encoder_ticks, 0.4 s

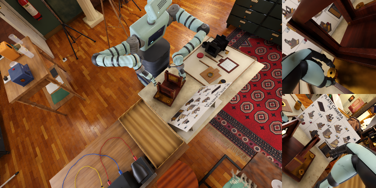R joints 111 120 -73 130 -103 75 -170, 458 -342 254, 0 0 -100, 99 17 0, 81, tips 13 -10 103, 18 89 104, 3 90 105. L joints 103 27 -83 99 74 -91 115, 537 -84 44, 0 0 -100, -97 24 0, 6, tips 4 -28 104, 21 -55 105, 6 -38 58. Torso joints 107. Base. Camera 867 -563 1037, -43 12 -89, 63 75 -20
3312,3411,1218,3531,877,2897,114,81,13,-10,103,18,89,104,3,90,105,3215,2358,1105,3173,2889,1013,3352,6,4,-28,104,21,-55,105,6,-38,58,107,0,0,2048

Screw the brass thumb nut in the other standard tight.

3312,3411,1218,3531,877,2897,114,81,13,-10,103,18,89,104,3,90,105,3215,2358,1105,3173,2888,1014,3352,4,-5,-29,105,28,-55,105,5,-38,58,107,0,0,2048
